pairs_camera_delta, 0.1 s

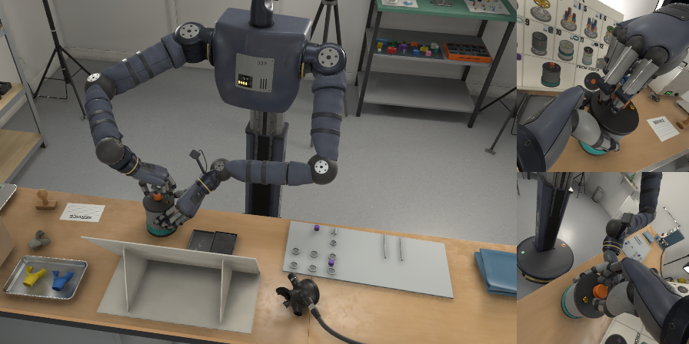R -303 65 1381, -2 75 66, 96 -16 21, 32, tips 15 23 124, 23 70 125, 6 71 126, -10 40 66, -21 39 60. L -298 117 1424, -85 34 40, 9 -66 75, 87, tips 15 3 125, 21 -102 125, 5 -95 125, -12 -95 121, -28 -96 107. Base. Camera 1112, 3 -75 -66

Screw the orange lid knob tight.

R: position x=-1 y=+0 z=+1 rotation rx=+0.0 ry=+0.0 rz=+0.3 grip=-9 thumb thumb_x=+0 thumb_y=+5 thumb_z=+0 index index_x=+0 index_y=-4 index_z=+0 middle middle_x=+0 middle_y=-6 middle_z=+0 ring ring_x=+0 ring_y=+0 ring_z=+0 little little_x=+0 little_y=+0 little_z=+0 | L: position x=+0 y=+0 z=+3 rotation rx=-0.1 ry=+0.3 rz=+0.0 grip=-15 thumb thumb_x=+1 thumb_y=-39 thumb_z=-1 index index_x=-1 index_y=+20 index_z=+4 middle middle_x=+0 middle_y=+11 middle_z=+0 ring ring_x=+0 ring_y=+0 ring_z=+0 little little_x=+0 little_y=+0 little_z=+0 | base forward=+0 left=+0 turn_left=+0.0
